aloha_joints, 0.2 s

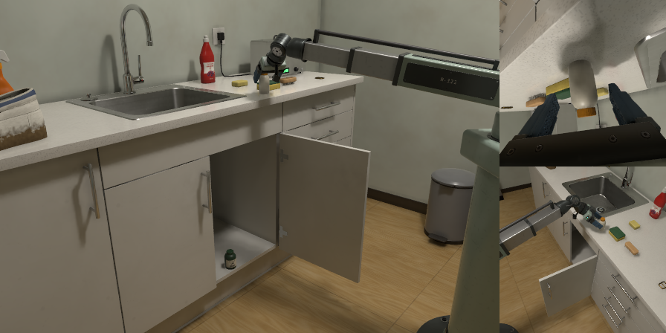R joints 34 98 138 151 -34 -61 46, 741 -600 807, 22 -74 -64, 96 28 0, 80. Camera 859 1131 1051, -2 -94 -34, -100 3 -2
[0.599, 1.718, 0.138, 0.151, -0.592, -1.056, 0.801, 0.85]

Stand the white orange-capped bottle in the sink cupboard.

[0.616, 1.683, 0.145, 0.158, -0.593, -1.018, 0.808, 0.43]
